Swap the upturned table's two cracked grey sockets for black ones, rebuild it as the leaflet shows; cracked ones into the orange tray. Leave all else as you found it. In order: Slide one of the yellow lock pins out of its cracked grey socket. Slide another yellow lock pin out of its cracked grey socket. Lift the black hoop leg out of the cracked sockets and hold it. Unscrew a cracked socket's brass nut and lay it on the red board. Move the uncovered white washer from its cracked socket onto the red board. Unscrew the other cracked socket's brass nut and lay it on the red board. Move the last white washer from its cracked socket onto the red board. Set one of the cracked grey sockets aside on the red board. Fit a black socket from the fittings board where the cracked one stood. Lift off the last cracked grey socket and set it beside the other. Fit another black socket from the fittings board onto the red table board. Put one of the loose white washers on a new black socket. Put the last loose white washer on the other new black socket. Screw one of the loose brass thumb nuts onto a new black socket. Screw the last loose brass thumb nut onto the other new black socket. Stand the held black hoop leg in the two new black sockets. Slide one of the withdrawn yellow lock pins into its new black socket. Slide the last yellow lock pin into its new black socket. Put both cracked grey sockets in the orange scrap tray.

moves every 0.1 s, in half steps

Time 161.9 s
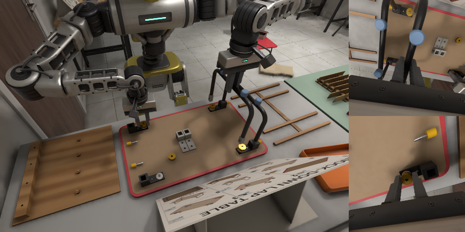C547 R467643370500600500402500480025e397581356 L543599367500600500406500467013e595548418

R500500500500602500500
R500500500500604500500e496514505
R500500500500604500500
R500500500500596500500
R500500500500560500500
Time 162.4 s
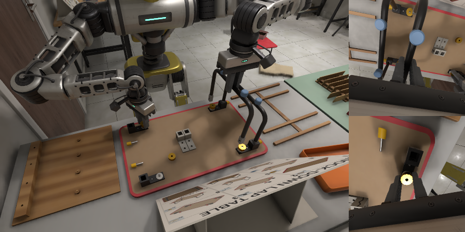C547 R467644370500600500431500572025e396586358 L543600368500600500406500467013e595548418

hold
hold
hold
R500500500500500500510
R500500500500500500508
hold
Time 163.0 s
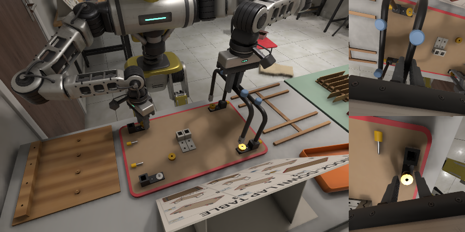C547 R467644370500600500434500575032e396587358 L543600368500600500406500467013e595548418

hold
R500500500500474500500
R500500500500430500500e500482493
R500500500500400500500
R500500500500390500500
